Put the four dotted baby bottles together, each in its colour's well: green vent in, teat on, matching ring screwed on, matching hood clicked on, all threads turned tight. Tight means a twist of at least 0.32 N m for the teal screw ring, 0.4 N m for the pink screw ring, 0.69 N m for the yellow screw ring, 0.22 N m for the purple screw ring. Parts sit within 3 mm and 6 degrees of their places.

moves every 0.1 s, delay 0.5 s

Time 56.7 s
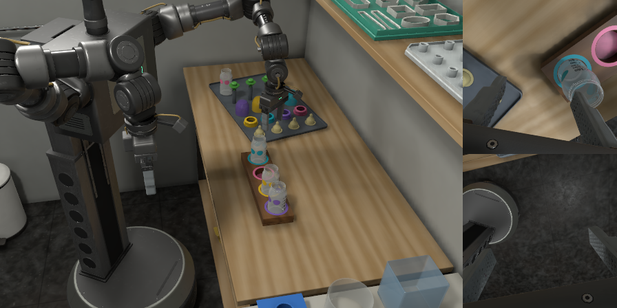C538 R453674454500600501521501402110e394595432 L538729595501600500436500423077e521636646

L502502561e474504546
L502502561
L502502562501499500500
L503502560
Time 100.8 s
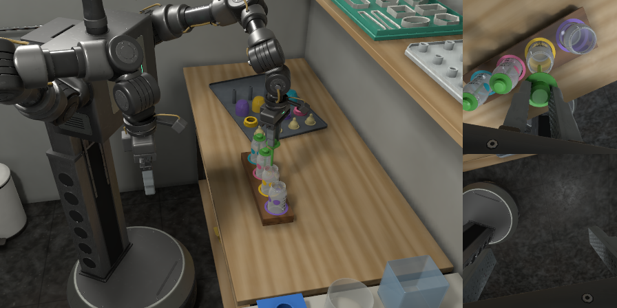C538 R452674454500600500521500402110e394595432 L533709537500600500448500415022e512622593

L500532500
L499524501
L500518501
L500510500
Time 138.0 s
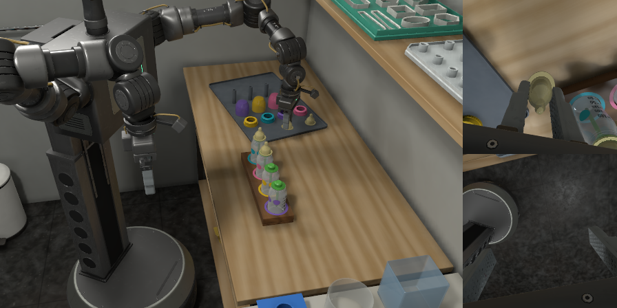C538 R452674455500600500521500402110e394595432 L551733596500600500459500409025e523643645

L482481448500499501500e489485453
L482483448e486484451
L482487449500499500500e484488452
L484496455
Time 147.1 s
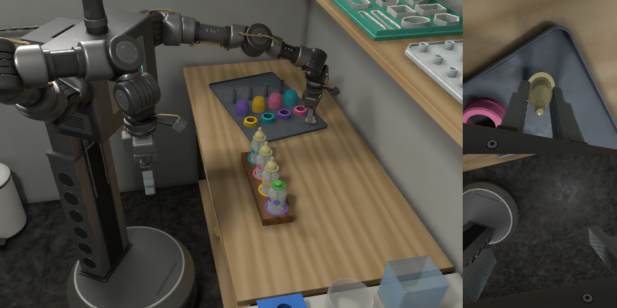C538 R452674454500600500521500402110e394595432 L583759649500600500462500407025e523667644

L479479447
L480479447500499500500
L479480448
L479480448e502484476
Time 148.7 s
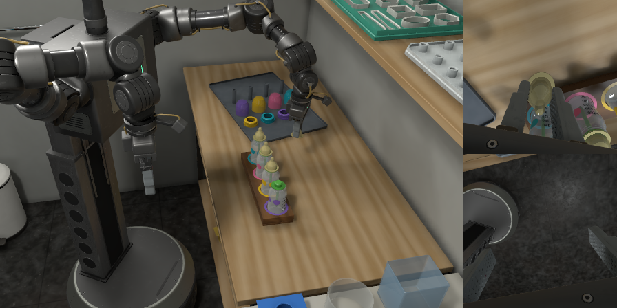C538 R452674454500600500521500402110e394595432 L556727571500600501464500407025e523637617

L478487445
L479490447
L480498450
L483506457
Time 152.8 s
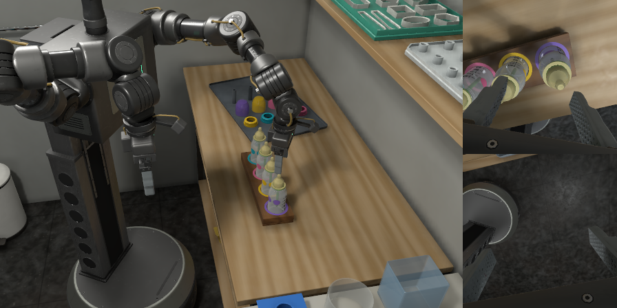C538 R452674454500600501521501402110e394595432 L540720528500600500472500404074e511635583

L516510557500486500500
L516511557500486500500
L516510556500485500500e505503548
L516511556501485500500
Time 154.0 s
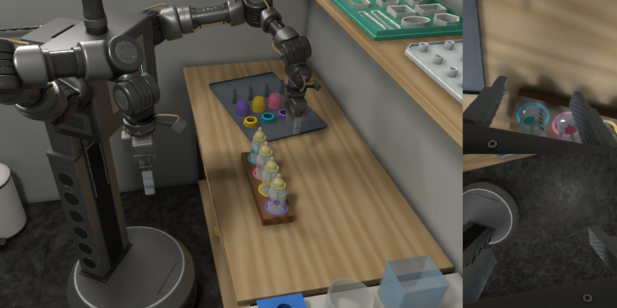C538 R452674454500600501521501402110e394595432 L556730593500600500526500403074e523640640

L516511556500487500500e493507523
L516512556500487500500e493507522
L515513555500487500500
L516513556500488499500
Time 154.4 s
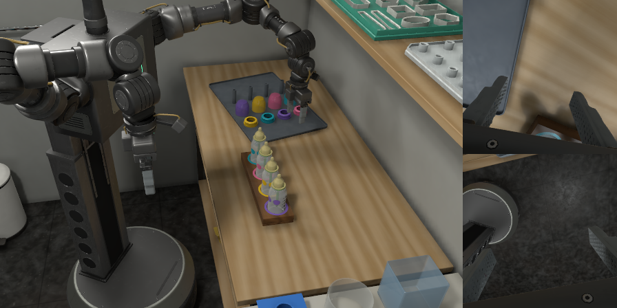C538 R452674454500600501521500402110e394595432 L562735616500600500545500411074e520644655

L516513554500489499500
L515513551501490500500
L514513546501491500500
L510512533
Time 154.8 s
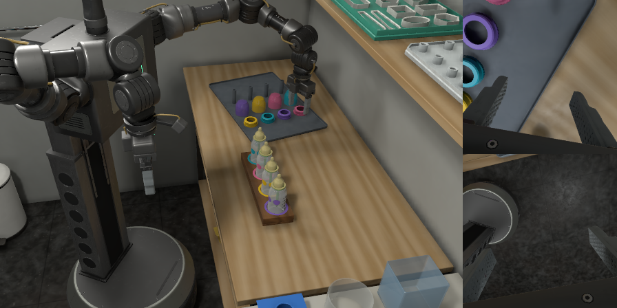C538 R452674454500600501521500402110e394595432 L567740638500600500561500421074e517647665

L506511519500497499500
L502507508
hold
hold
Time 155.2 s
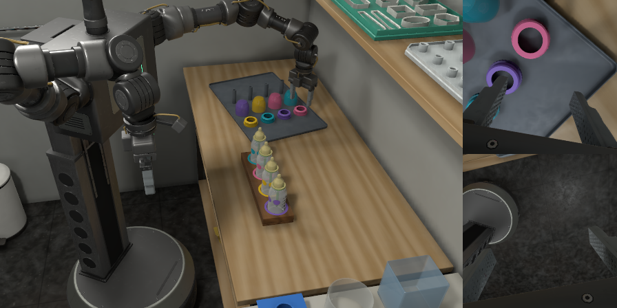C538 R452674454500600500521500402110e393595432 L573745660500600500573500431074e516652668

L500499500
hold
L501505500
L501513499
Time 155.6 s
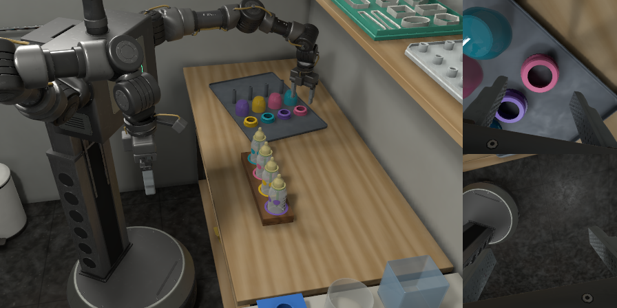C538 R452674454500600500521500402110e393595432 L575749670500600500576500436074e517657667

L500522499
L500527500
L500525500
L500519500
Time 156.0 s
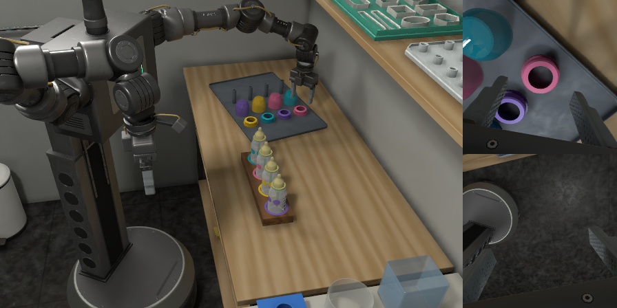C538 R452674454500600500521500402110e394595432 L575749670500600500576500436074e517657667

L500512500
hold
hold
hold
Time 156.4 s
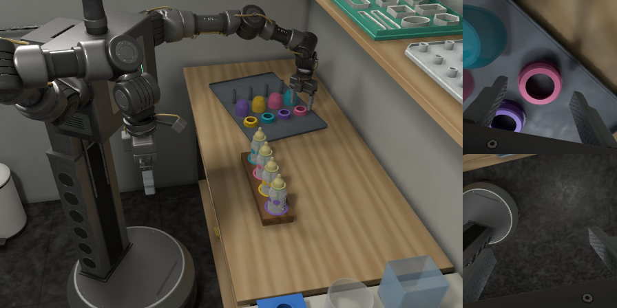C538 R452674454500600500521500402110e394595432 L575758670500600500576500435074e518662664

L500500500500500500470
hold
hold
hold
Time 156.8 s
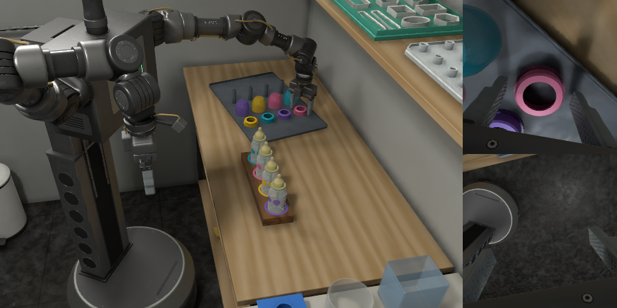C538 R452674454500600500521500402110e394595432 L575762670500600500576500435074e518667662

hold
hold
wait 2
L500489500
L499478499
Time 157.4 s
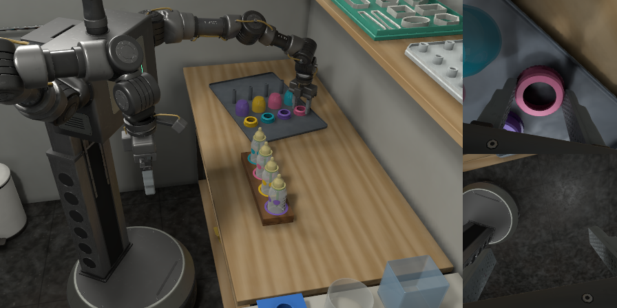C538 R452674454500600500521500402110e394595432 L576762670500600500576500435053e518667662

L497467494500497500500
L493464487500492501500
L488465474500488501500
L483469463500485500500
L479473455500483500500
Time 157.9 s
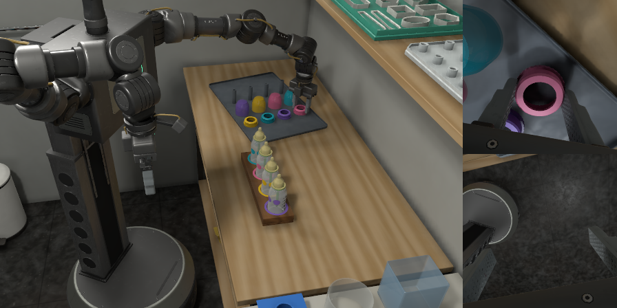C538 R452674454500600500521500402110e394595432 L576760670500600500576500436052e518666662

L478476452500482500500e497485505
L477479450500480501500e501482497
L477481448499479501500e503480491
L476482448499479501500e504479487
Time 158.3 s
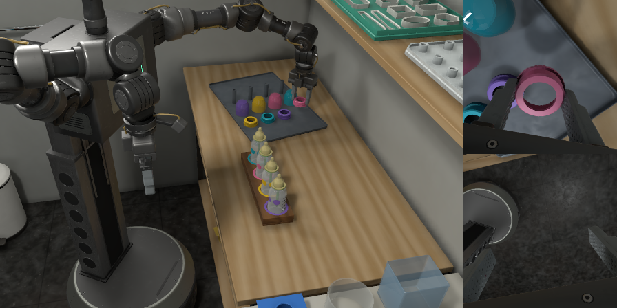C538 R452674454500600500521500402110e394595432 L573747663500600500583500445052e516656668

L476483449500479501500e505482484
L476483449500478500500e506483480
L476484450500477500500e507483475
L476484449499477501500e506480473
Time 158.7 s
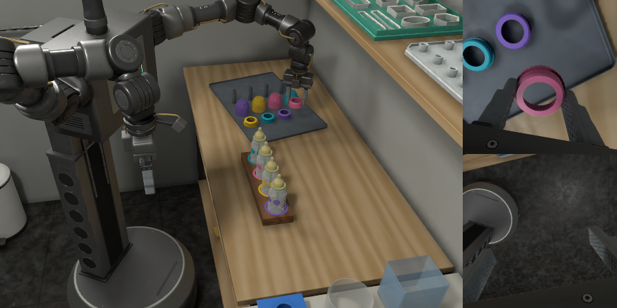C538 R452674454500600500521500402110e394595432 L565737644501600501595500468052e514649672

L476484449499477501500e507484468
L476485449500478501500e506486468
L476485449500478500500e505485464
L476485448500478500500e504485462
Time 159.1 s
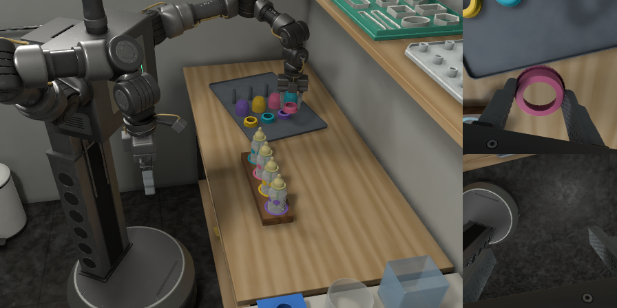C538 R452674454500600500521500402110e394595432 L555730620501600501600499501052e517640663

L477486449500479500500e503487461
L476487448499480501500e500483457
L477488449499481500500e498485457
L477488450500481500500
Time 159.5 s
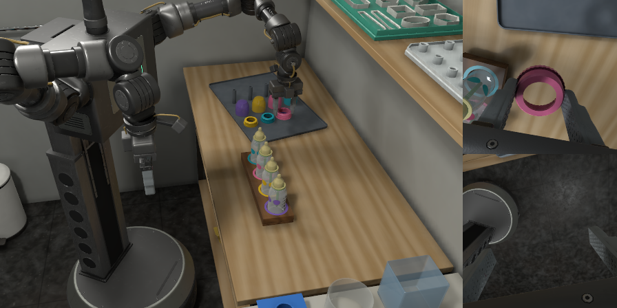C538 R452674454500600500521500402110e394595432 L547724602500600501596500528052e519635654

L476491451500483500500
L480496457500486500500
L485502467500490500500
L491508480499494500500
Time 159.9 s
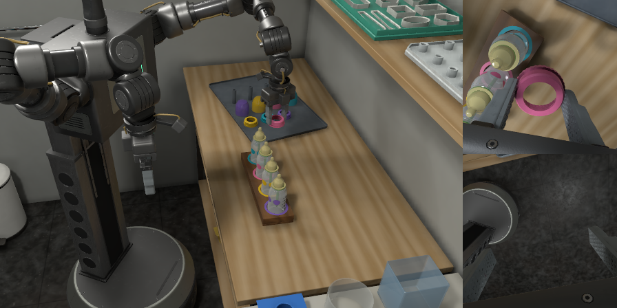C538 R452674454500600500521500402110e394595432 L539719581500600500585500553052e521629638

L495512490499497500500
L499509498
hold
hold
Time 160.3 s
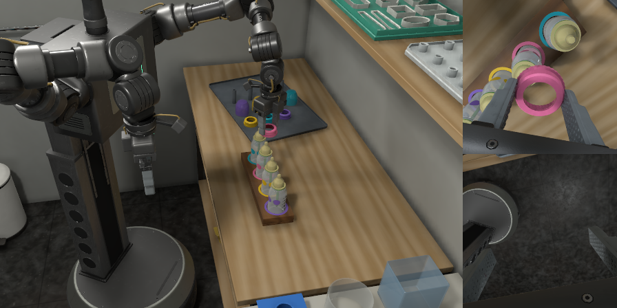C538 R452674454500600500521500402110e394595432 L531716563500600501571499571052e521627621

L499500500
hold
L500506500
L500516500
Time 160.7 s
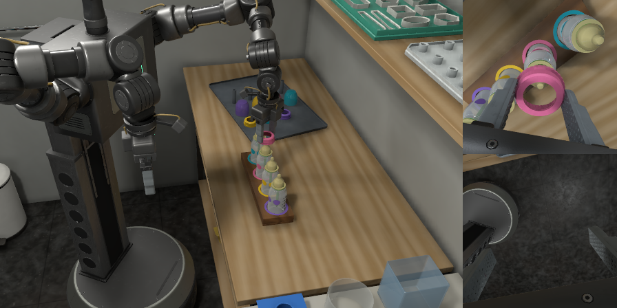C538 R452674454500600500521500402110e394595432 L529719559500600500568500573052e521630615

L500524501e503514497
L500525501e502513495
L500522500
L500519500
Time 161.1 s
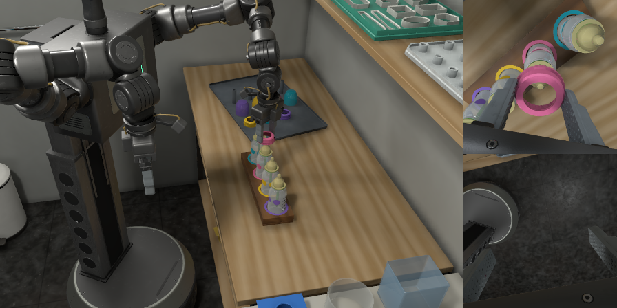C538 R452674454500600501521500402110e394595432 L529720558500600500568500573052e521630616

L500516500
L500515500
L500512501
L500506500
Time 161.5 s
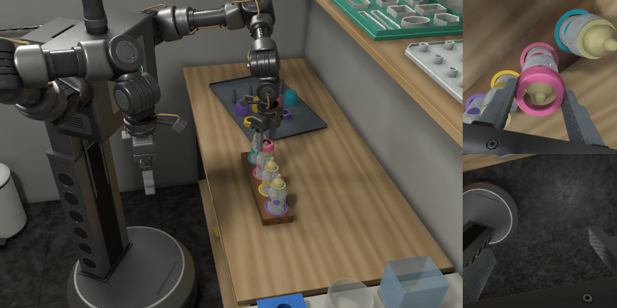C538 R452674454500600500521500402110e394595432 L529729559500600500568500573052e522635614

L500505501
hold
hold
R512505502499499498478 L500505501500523500500
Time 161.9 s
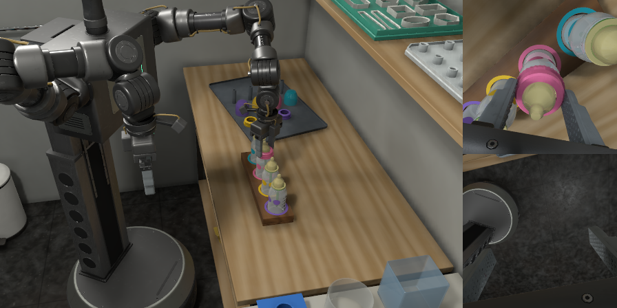C538 R452674454500600500521500402110e394595432 L529734558500600500568500573052e523640613

R524511503498498495500 L500505502500545500500e498493496
R539518506498497491500e525513493 L501505502500559501500e497490495
R548522510497496488500e530517492 L501505501501560501500e497490494
R553525514497495485500 L501505501501560500500e497491494
R555525519498495483500e534521494 L500505501501560500500e496490492
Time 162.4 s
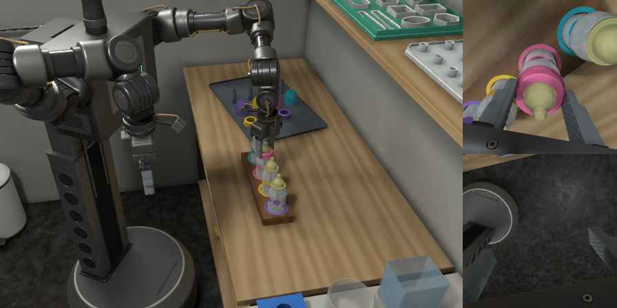C538 R452674454500600500521500402110e394595432 L529734558500600500568500573052e523640613

R553524524499494481500e532525493 L501505502500560500500e496490493
R551524528500494480500 L501505501500560500500e498497495
R547523532501493480500 L501505501501560500500e499500496
R543522535502493480500 L501505501501561500500e501505499
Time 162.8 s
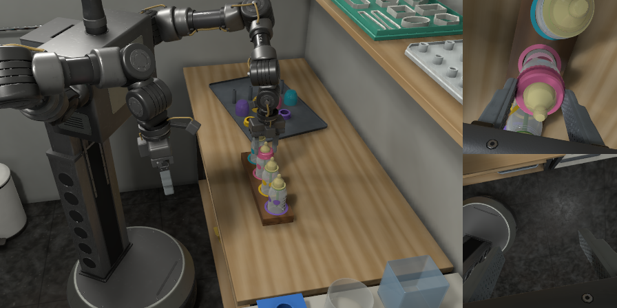C538 R465680457511599498524495403088e403599431 L529735558500600499599500513052e522636612

R539521538504493481500 L501505501500561500500e500502498
R535521540505493481500 L500505501500561500500e501505500
R530521542506493481500 L500505501500560500500e500502498
R526520543507492482500 L500505501500559500500e501505499
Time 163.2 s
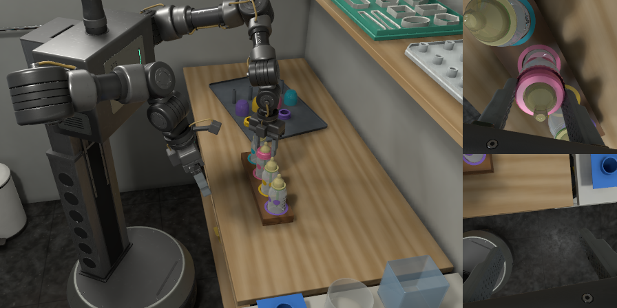C538 R485690467535594499530488405088e416607430 L529735558500600499578500437052e521632610

R521520546509492483500 L500505501500560500500e500502498
R517520548510492483500 L500505501500560500500e500503498
R512520549510491483500 L500505500500560500500e500503497
R509520550511491484500 L500505500500560500500e501504499
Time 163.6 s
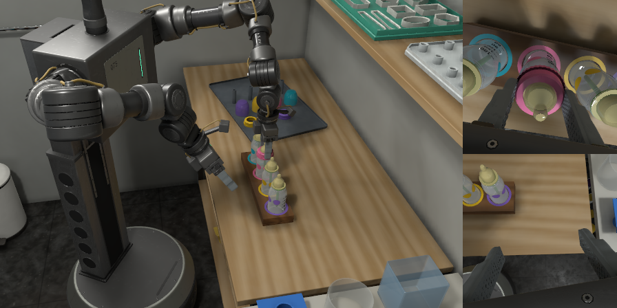C538 R501700484559580509535484408088e431620430 L529735558500600500496500400052e521632610

R504520551512491485500 L500505501500561500500e500503497
R500521552513491486500 L500505501500561500500e501504500
R495521552513491486500 L500505501500560500500e501504500
R491522553513491487500 L500505501500561500500e501504500
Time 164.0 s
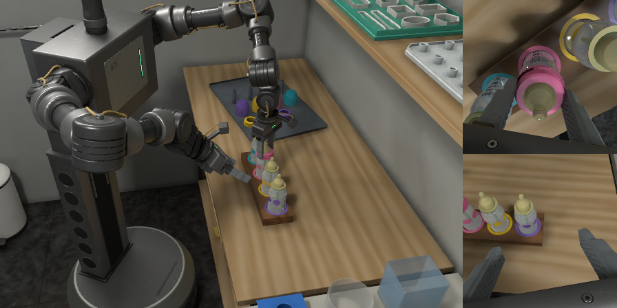C538 R508707500572565523541486410088e437635429 L529735558500600500432500427052e520632609

R489521550512492488500 L500505501500561500500e501503501
R488518544511493490500 L500505501500560500500e501504500
R489514533508494493500 L500505501500559500500e501503500
R492510522505496495500 L500505501500556500500
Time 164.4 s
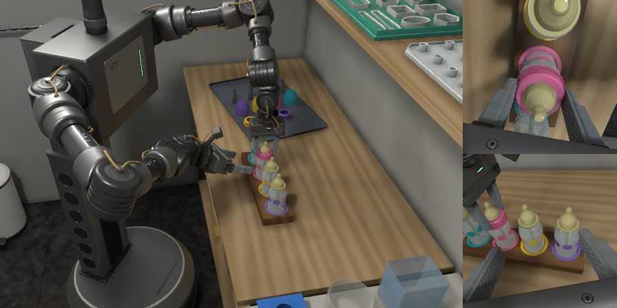C538 R509715520579546541549492413088e439666429 L529735558500600500400500499052e520632609

R496505511503498498500 L500505501500537500500
R499502504 L500505501500516500500
hold
hold
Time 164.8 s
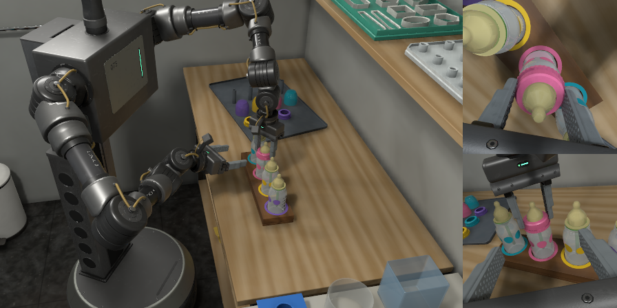C538 R504723540579526556558498419088e435697438 L529735558500600500432500573052e521632609

hold
hold
hold
R502501500
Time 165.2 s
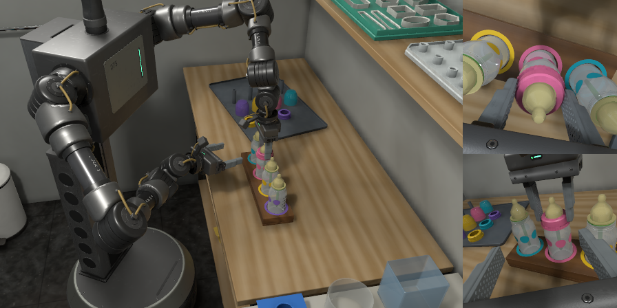C538 R501726546578520560561500421088e434704442 L529735558501600500477500597052e520631609

hold
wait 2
L500497501500489501500
L500489501500476501500
L500482500500460500500
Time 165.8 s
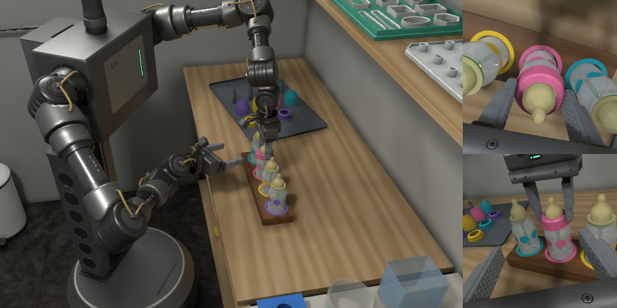C538 R502726546578520560561500421088e434703442 L529735558501600500478500598052e520631609

L499480500500450500500
L496482499500444500500
L493485499500442500500
L491488498501442500500e500500502
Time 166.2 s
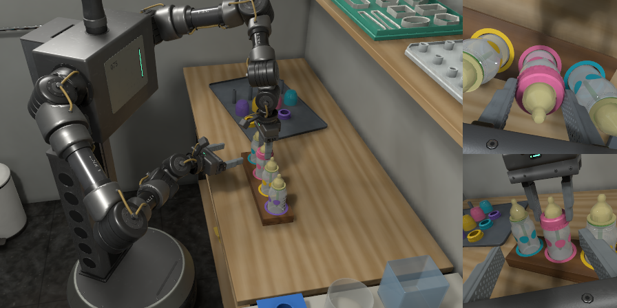C538 R502726546578520560561500421088e434703442 L529735558500600500469500595052e520631609

L489490497501442500500e500501500
L487491497500441500500e501503501
L487491497500441500500e501502501
L487492497500441500500e498494497
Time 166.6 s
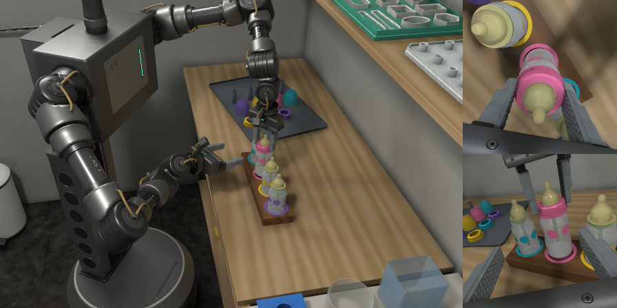C538 R502726546578520560561500421088e434703442 L528727558500600500415500553052e521630613

L487492496500441500500e497493496
L486491496500441500500e496489496
L486491496500442500500e497492496
L485490497501442500500e497492495
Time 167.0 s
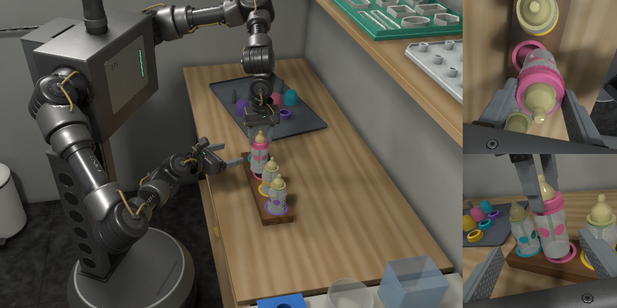C538 R502726546578520560561500421088e434703442 L524723557500600500403500476052e521631613

L484490497501444500500e495489494
L484490496500459500500e495488495
L486491496500478500500e496491496
L491495498500491501500
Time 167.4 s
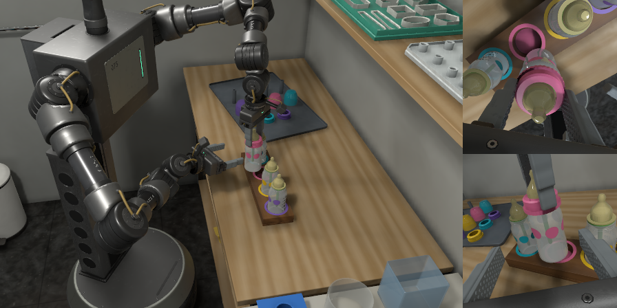C538 R502726546578520560561500421088e434703442 L518719555500600500459500409052e520627612

hold
R500500500 L500500500
hold
hold
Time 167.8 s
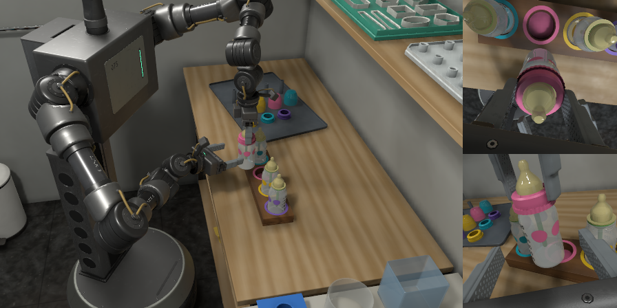C538 R502726546578520560561500421088e434704442 L513716554500600500513500401052e518624610

R508502506 L499499500500478499500
R517504513500500500484 L500500501500455499500e501501501
R527506521 L500500501500443500500
R530507523 L500500501500442500500e498494500
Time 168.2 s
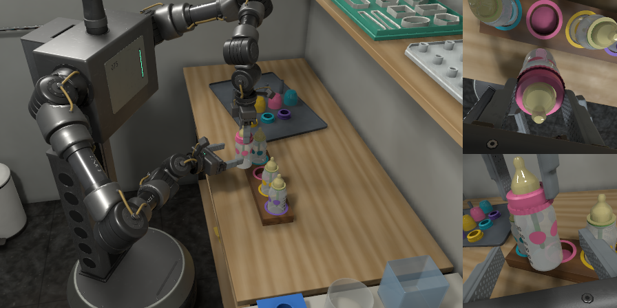C538 R502726546578520560561500421088e434703442 L511715553499600500517500402052e518624610

R525507520 L499500500500442500500e498495499
R517505513 L499499500500446500500
R508502506 L499499500500464500500
hold
